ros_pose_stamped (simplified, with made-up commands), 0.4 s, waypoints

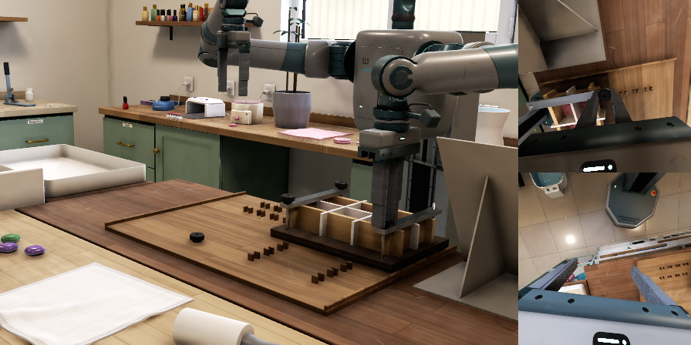R 468 -231 274, 0 0 -100, 0 100 0, 128. L 524 551 106, 0 0 -100, 95 30 0, 28. Base. Camera 1249 1432 425, -46 -87 -21, -89 46 3
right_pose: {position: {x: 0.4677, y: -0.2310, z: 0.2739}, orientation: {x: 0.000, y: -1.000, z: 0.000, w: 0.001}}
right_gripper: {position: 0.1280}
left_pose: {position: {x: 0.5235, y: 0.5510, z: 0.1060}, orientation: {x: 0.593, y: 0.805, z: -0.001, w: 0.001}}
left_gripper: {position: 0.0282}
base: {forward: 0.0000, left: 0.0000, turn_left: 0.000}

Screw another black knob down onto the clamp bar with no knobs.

right_pose: {position: {x: 0.4678, y: -0.2313, z: 0.2736}, orientation: {x: 0.000, y: -1.000, z: 0.000, w: 0.001}}
left_pose: {position: {x: 0.5235, y: 0.5512, z: 0.1057}, orientation: {x: 0.925, y: 0.380, z: 0.000, w: 0.004}}
left_gripper: {position: 0.0004}
base: {forward: 0.0001, left: 0.0000, turn_left: -0.001}
